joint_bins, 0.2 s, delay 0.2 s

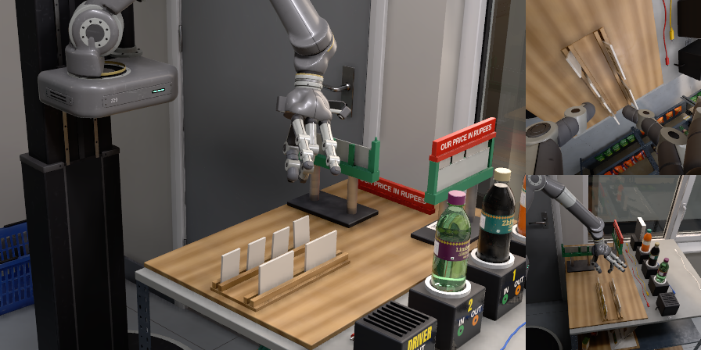R joints -53 40 -35 107 -13 41 43, 593 139 226, 21 -33 -92, 86 -38 34, 40, tips 0 -39 176, 30 120 161, 0 24 178, -30 125 157. Torso joints 881. Base. Camera 1774 -1085 865, -68 64 -36, 68 73 1

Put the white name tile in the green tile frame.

149 137 137 119 121 126 98 40 128 126 127 128 127 129 128 123 126 128 126 129 128 128 128 128
